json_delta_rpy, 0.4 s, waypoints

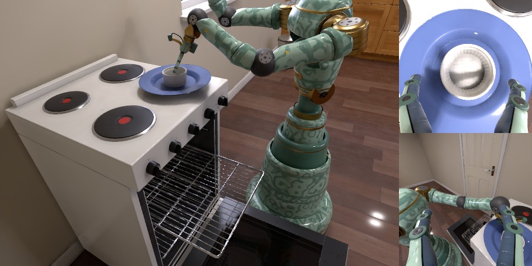R 367 -164 699, -7 97 -21, 100 7 -1, 83, tips 0 -50 96, 0 49 97. L 557 -46 433, 46 -16 -88, -32 -95 0, 83, tips 0 58 91, 0 -58 91. Camera 680 842 783, -17 -79 -59, -97 24 -5

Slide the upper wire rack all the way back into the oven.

{"right": {"position": {"x": 0.1, "y": 0.9, "z": 0.1}, "rotation": {"roll": -0.1, "pitch": 0.0, "yaw": 0.0}}, "left": {"position": {"x": -33.9, "y": 77.8, "z": 19.7}, "thumb": {"thumb_x": 0.0, "thumb_y": -11.0, "thumb_z": 6.0}, "index": {"index_x": 0.0, "index_y": 11.0, "index_z": 6.0}}}
